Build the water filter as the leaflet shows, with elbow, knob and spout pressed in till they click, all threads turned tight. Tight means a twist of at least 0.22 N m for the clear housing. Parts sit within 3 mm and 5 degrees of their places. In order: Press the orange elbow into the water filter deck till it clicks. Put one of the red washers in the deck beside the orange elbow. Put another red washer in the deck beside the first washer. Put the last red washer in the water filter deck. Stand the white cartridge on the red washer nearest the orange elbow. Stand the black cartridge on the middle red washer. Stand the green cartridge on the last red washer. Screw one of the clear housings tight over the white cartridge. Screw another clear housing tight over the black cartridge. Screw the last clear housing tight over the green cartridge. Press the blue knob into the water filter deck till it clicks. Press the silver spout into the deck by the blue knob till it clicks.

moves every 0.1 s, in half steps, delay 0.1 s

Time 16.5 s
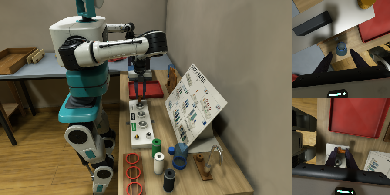C531 R494648493500600504599499511032e511548425 L473632594500600500485500401076e401570614

R500496497
hold
hold
R500500500500500500500
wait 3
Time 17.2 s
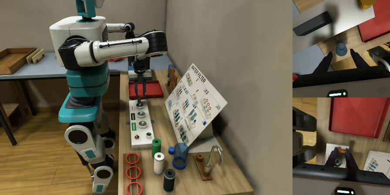C531 R494648493500600504599499511032e511548425 L473632594500600500485500401076e401570614

R499500499500500500518
R500498497499500501500
hold
hold
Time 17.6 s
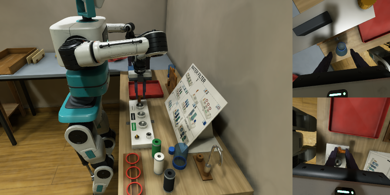C531 R494648493500600504599499511041e511548425 L473632594500600500485500401076e401570614

hold
R500500500
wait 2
R500478497500502500526
R500458489
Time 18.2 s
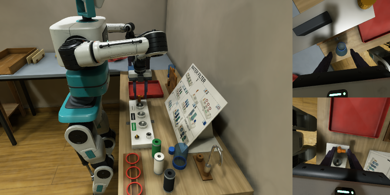C531 R494648493500600504599500511050e511547425 L473632594500600500485500401076e401570614

R501466460500502500500
R502482429499504501500
R502492410499506501500
R501498400499506501500
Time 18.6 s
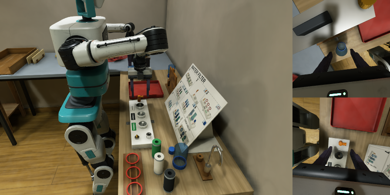C531 R494641484500600504600500509076e510543415 L473632594500600500485500401076e401570614

R501500397499506501500e474484403
R502502395497506500500
R502504398497508500500
R502504398497508500500
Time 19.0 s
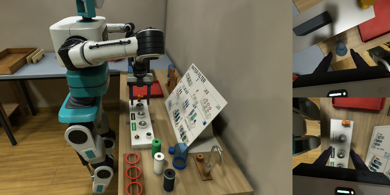C531 R494641461500600503600500504076e505540392 L473632594500600500485500401076e401570614

R504502397497508500500
R502502398497508500500e423530388
R501504397497506500500e408548389
R498506394497506500500e396548406
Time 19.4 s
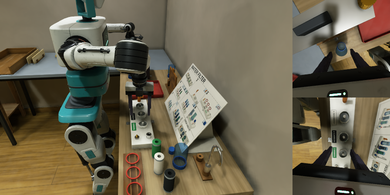C531 R495641439500600503600500498076e490544368 L473632594501600500485500401076e401570614

R495508397497508500500e387546420
R489508399497508500500e378548431
R485510398496508501500e375542445
R484514396496508501500
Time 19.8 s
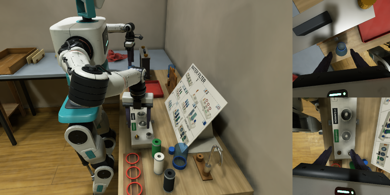C531 R493643413500600502600500492076e457557346 L473632594501600500485500401076e401570614

R481520399497508500500
R481524405497508500500
R486528416497506500500
R492530433499504501500
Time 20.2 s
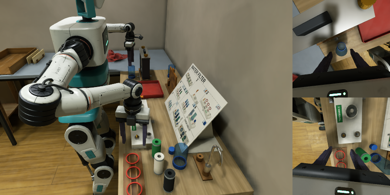C531 R489648391500600501599500486076e433562343 L473632594501600500485500401076e401570614

R495522463
R499514487
hold
R501502501
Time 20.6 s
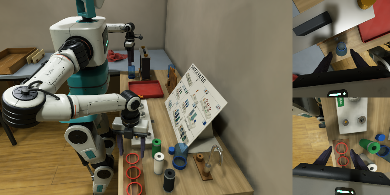C531 R488652384499600501599501485076e430563343 L473632594500600500485500401076e401570614

hold
hold
R500514503499500499500
R500528503e520488498
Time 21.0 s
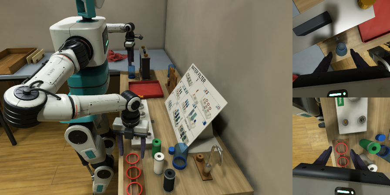C531 R488653384499600500599501485076e431562343 L473632594500600500485500401076e401570614

R500528503
R500518503
R500508500
hold
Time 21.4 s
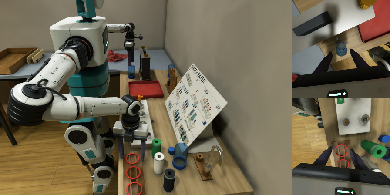C531 R488658385500600500599500485076e434561343 L473632594500600500485500401076e401570614

hold
R500500500500502500476
hold
hold
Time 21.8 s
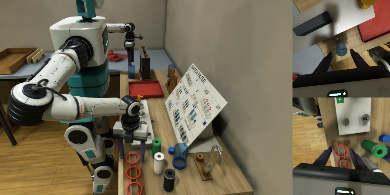C531 R488658385500600500599500484076e434561343 L473632594500600500485500401076e401570614

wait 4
R500500500500500500494
hold
hold
R503474509
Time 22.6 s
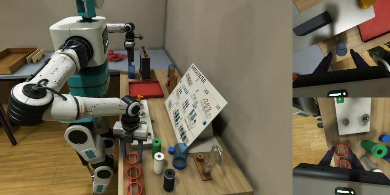C531 R488658385500600500599500484056e434561343 L473632594500600500485500401076e401570614

R507448521
R515442547
R520448575500498500500
R521464594
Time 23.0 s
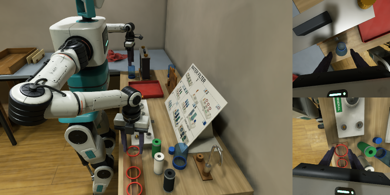C531 R490649390500600500599500484056e436561343 L473632594501600500485500401076e401570614

R518478602
R513488606e631478535 Le500498500
R509494608
R506496608
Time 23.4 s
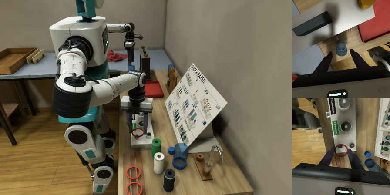C531 R494643415500600499599500485056e469556351 L473632594500600500485500401076e401570614

R503496608
R502496609e608494590
R499496609e597492595
R499496609e584496602
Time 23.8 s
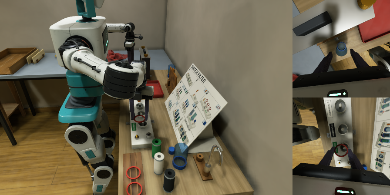C531 R495642439500600499599500485056e494554371 L473632594500600500485500401076e401570614

R498498607
R498502607
R496506603
R498514590
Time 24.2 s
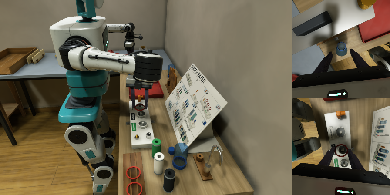C531 R494642463500600499599500485056e508556395 L473632594500600500485500401076e401570614

R500520572
R501520538
R500514511
hold
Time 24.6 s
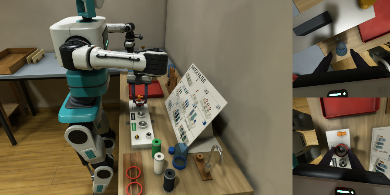C531 R494646476500600499599500485056e511560406 L473632594500600500485500401076e401570614

hold
hold
R501514499
R501528499
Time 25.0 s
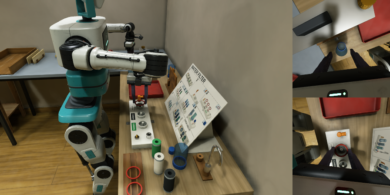C531 R494647476500600500599500485056e511561405 L473632594500600500485500401076e401570614

R500528500e500512506
R500522500e500508506
R500516500e500506506
R500512500501498501514
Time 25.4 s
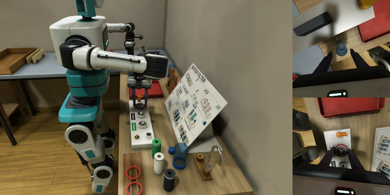C531 R494652476500600500599500485056e511563406 L473632594501600500485500401076e401569614

R500506500
R499502499500500500500
hold
hold
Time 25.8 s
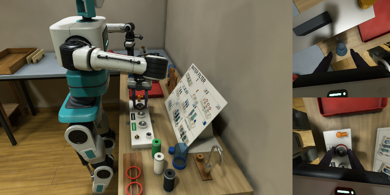C531 R494654476500600500599500486065e510563406 L473632594500600500485500401076e401570614

hold
hold
hold
R500476500500500500506
R500454494
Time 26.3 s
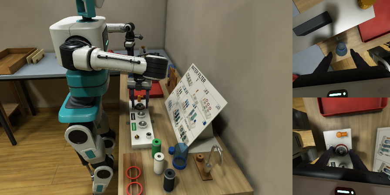C531 R494653476500600500599500486076e510563406 L473632594500600500485500401076e401570614

R501458466
R499474435
R501486411
R501492400
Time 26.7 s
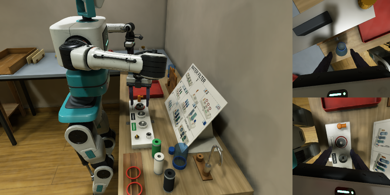C531 R494645466500600500599500486076e509558397 L473632594500600500485500401076e401570614

R504494397e446484397
R504494397e434486400
R504496397e423490402
R502498395
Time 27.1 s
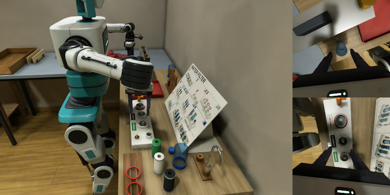C531 R494644440500600501599500486076e491555368 L473632594500600500485500401076e401570614

R501498394497502500500
R497498395
R494498395
R491500395
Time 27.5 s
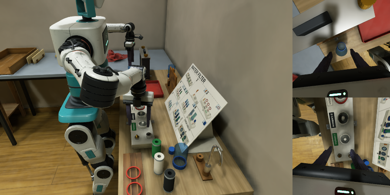C531 R494643420500600501599500485076e473556353 L473632594500600500485500401076e401570614

R488504395
R487506396
R485510398
R487514396e395522498
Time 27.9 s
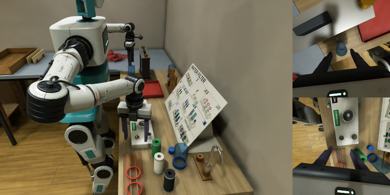C531 R491644397500600500599500485076e444559343 L473632594500600500485500401076e401570614

R492518397
R498520402
R500524414
R504524429
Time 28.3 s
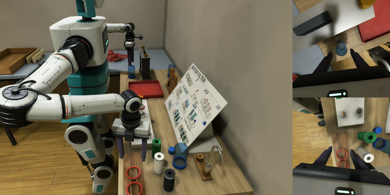C531 R490649372500600500599500485076e423563344 L473632594500600500485500401076e401570614

R504520460
R503514489
hold
hold
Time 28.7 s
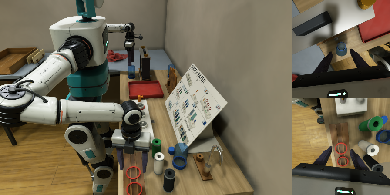C531 R490652367500600500599500485076e422562344 L473632594500600500485500401076e401570614

R499500501
hold
R500502500
R499516501
R499528501
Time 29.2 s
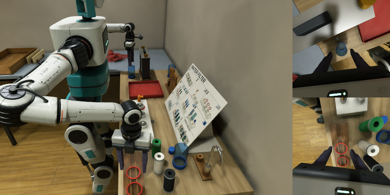C531 R490653367500600500599500485076e423562344 L473632594500600500485500401076e401570614

R499526501e508506500
R500518500
hold
R500502500
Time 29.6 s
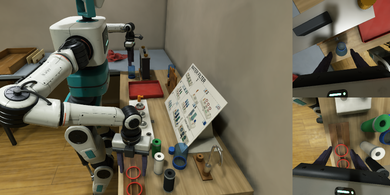C531 R490658367500600500599500485076e424563343 L473632594500600500485500401076e401570614

R500500500500500500476
hold
hold
hold
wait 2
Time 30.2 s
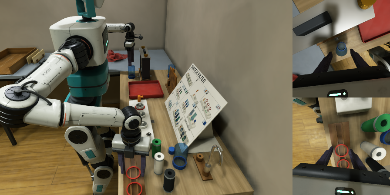C531 R490658367500600500599500485057e424563343 L473632594500600500485500401076e401570614

hold
R501500501500500500495
hold
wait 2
R501486516
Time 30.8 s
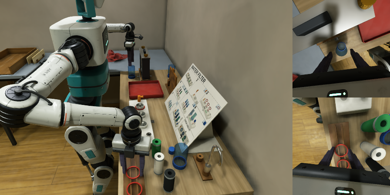C531 R490658368500600500599500485056e425563343 L473632594500600500485500401076e401570614

R502470537
R504466562
R505468584
R506470594501500501500
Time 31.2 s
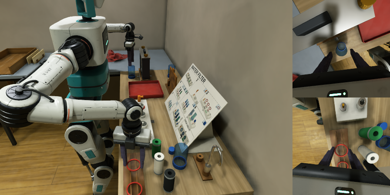C531 R491652378500600499599500485056e430562343 L473632594500600500485500401076e401570614

R508470595
R508472595
R506476596
R508482598
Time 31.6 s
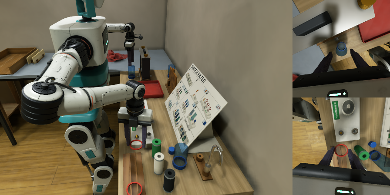C531 R492646396499600499599500485056e444560343 L473632594500600500485500401076e401570614

R509486599e612478534
R508490601e618476548
R506492599e613478558
R506494599e607484569
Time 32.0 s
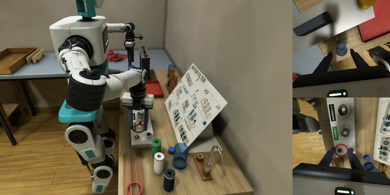C531 R494643418499600499599500485056e469555351 L473632594500600500485500401076e401570614

R508498601e603486581
R505502601
R505504598
R504512582
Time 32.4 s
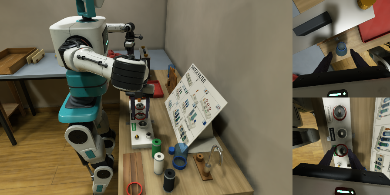C531 R495643443499600499599501485056e497553375 L473632594500600500485500401076e401570614

R503520564
R501520535
R501514510
hold
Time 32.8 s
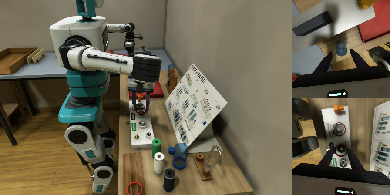C531 R496646455499600499599501485056e503555384 L473632594500600500485500401076e401570614

hold
hold
R503514500
R503528500501500499500
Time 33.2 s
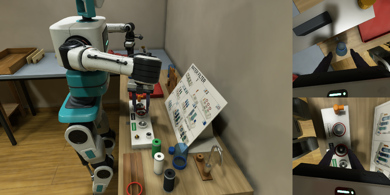C531 R496647455499600500599501485056e503556384 L473632594500600500485500401076e401570614

R501530499
R500524497
R500516500
R500510500500500500514
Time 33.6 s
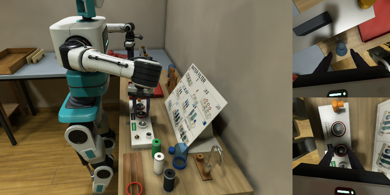C531 R496653454500600501599500485056e503560384 L473632594500600500485500401076e401570614

R500506500
hold
hold
hold
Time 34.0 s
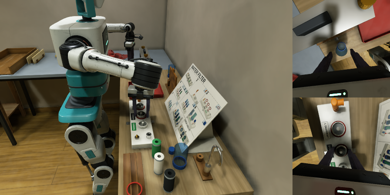C531 R496654454500600501599500485070e503560384 L473632594500600500485500401076e401570614

hold
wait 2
R500474500500500500506e501478501
R499452493
R497458459
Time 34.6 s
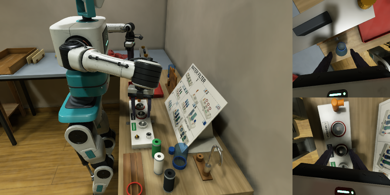C531 R496652455500600501599500485070e503558384 L473632594500600500485500401076e401570614

R495474422
R494484401
R495488394
R492492391497500500500
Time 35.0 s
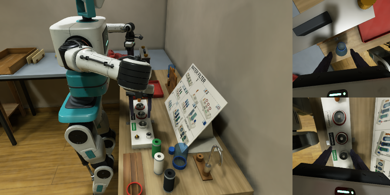C531 R495645440500600501599500485076e491554368 L473632594500600500485500401076e401570614

R493494388
R493496388
R490498391
R488500389
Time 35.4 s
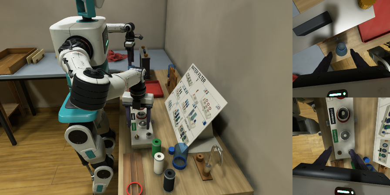C531 R494643415500600501599500485076e464556349 L473632594501600500485500401076e401570614

R490502388
R490506388e384524492
R493510388e401524501
R497514390e423520507
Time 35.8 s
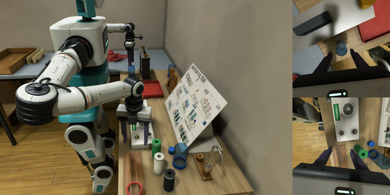C531 R491644391500600501599500485076e435561343 L473632594501600500485500401076e401570614

R502516390e447516509
R507520391e464508506
R508520393e480506505
R505520404e489502503
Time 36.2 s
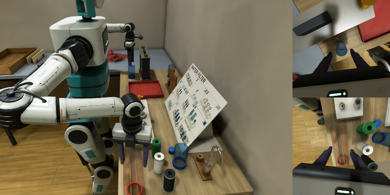C531 R491647366500600501599500485076e421565344 L473632594501600500485500401076e401570614

R503520422e496502501
R502516456
R502512487497500500500
hold
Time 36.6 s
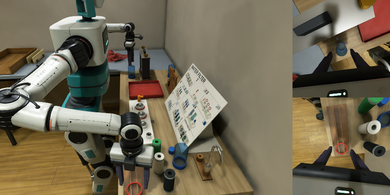C531 R492652350500600501599500485076e420565344 L473632594501600500485500401076e401570614

hold
hold
hold
R501516501
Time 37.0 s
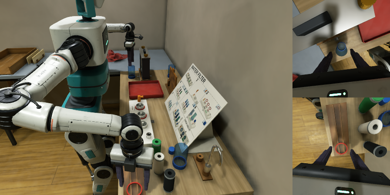C531 R492652350500600500599500485076e420565344 L473632594500600500485500401076e401570614

R501530501
R500528500
R500518500
R500510500
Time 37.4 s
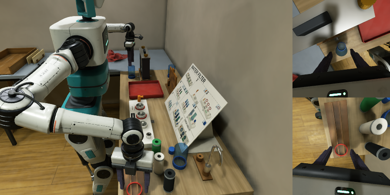C531 R492658350500600500599500485076e422564344 L473632594500600500485500401076e401570614

hold
hold
R500500500500500500476
hold
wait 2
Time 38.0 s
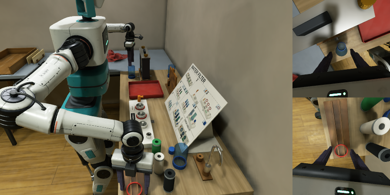C531 R492658350500600500599500485076e422564344 L473632594500600500485500401076e401570614

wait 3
R500500500500500500494
hold
hold
R500484520
R499470545
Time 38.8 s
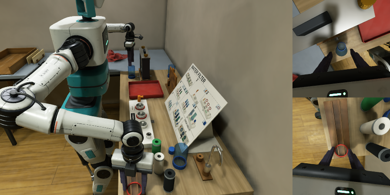C531 R492658351500600500599500485056e422564344 L473632594500600500485500401076e401570614

R497468572e497502500
R495472593e510504499
R498474605e526496495
R499476606e544490494
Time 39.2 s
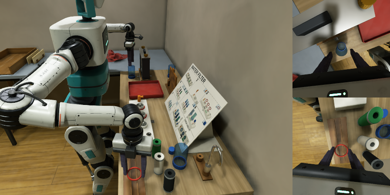C531 R491651368500600499599500485056e424564344 L473632594500600500485500401076e401570614

R502478606503498500500e560488496
R505480606e572486497
R506482605
R509482605
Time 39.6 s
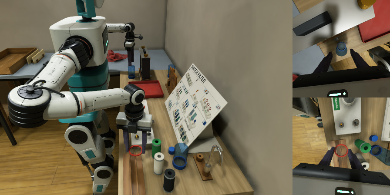C531 R492646392500600499599500486056e441560343 L473632594500600500485500401076e401570614

R512486608
R515488608
R519492607
R519498604e622474564
